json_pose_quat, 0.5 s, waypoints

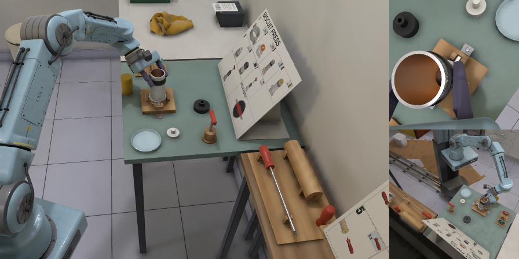R 658 -127 916, -28 -67 -68, -93 38 0, 62. Base. Camera -205 -443 1690, 67 11 -74, 26 -96 8
{"arm": {"position": [0.658, -0.127, 0.916], "rotation": [0.330, 0.512, -0.762, 0.221], "gripper": 0.062}, "base": [0.000, 0.000, 0.000]}

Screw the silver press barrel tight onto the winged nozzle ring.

{"arm": {"position": [0.650, -0.143, 0.915], "rotation": [0.180, 0.713, -0.651, 0.187], "gripper": 0.072}}
